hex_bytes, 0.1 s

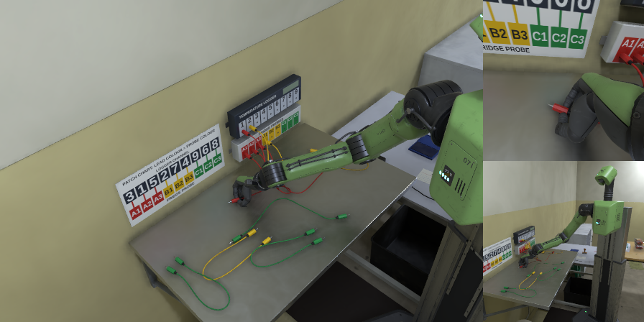R -100 1034 997, -41 89 -19, -39 2 92, 3, tips 17 33 106, 18 60 107, 7 44 74, -10 40 66. Base. Camera 1030, -5 65 76, 100 8 0

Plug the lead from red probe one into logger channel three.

800800800800800800FA18058107EE8048027E88007FF7EC800800800800800800
